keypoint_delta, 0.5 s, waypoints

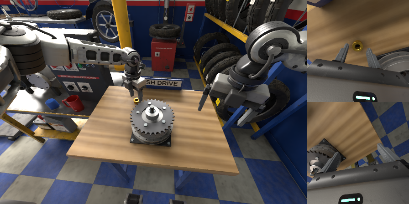R 212 277 221, 0 100 0, 86 0 -50, 110. L -90 389 425, 0 100 0, 77 0 -64, 52. Base. Head 6 45. Camera 428, 0 71 70, 100 0 0

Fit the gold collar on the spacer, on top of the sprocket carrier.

R500500500496500503504500498 L499522501 E499500
